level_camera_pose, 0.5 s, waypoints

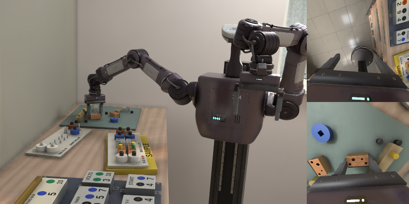R -315 522 1902, 1 100 0, -89 1 -45, 60. L 321 242 987, 0 100 0, -93 0 38, 110. Base. Camera 560, 1 22 98, 100 -5 0
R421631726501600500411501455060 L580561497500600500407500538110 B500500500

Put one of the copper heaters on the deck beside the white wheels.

R419614716501600500414501450050 L581561496500600500407500537110
